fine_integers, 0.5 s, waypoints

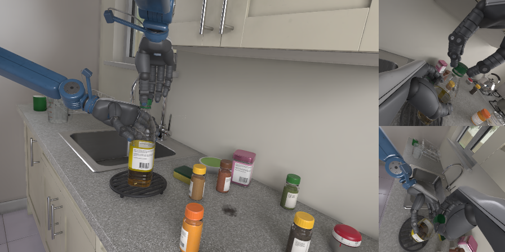R 460 379 302, 1 0 -100, -15 99 0, 28, tips 22 41 176, 30 90 179, 5 91 178, -18 85 173, -39 88 155. L 458 377 182, 65 -62 -44, -69 -73 1, 74, tips 23 -22 177, 30 -117 178, 6 -118 178, -17 -113 172, -39 -116 155. Camera 615 -389 414, -1 97 -23, 99 4 12
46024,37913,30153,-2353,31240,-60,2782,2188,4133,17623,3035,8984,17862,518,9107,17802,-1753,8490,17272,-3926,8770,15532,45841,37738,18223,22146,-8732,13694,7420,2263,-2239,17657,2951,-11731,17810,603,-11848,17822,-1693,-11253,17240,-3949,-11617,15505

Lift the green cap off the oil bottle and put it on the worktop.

46026,37998,30685,-4500,31116,28,1297,2265,5309,17327,2942,8190,17612,547,8828,17671,-1754,8484,17275,-3923,8765,15533,45734,37692,18028,22156,-8745,13659,5933,2010,-4112,17366,2922,-10496,17682,594,-11277,17683,-1704,-11038,17240,-3945,-11612,15504
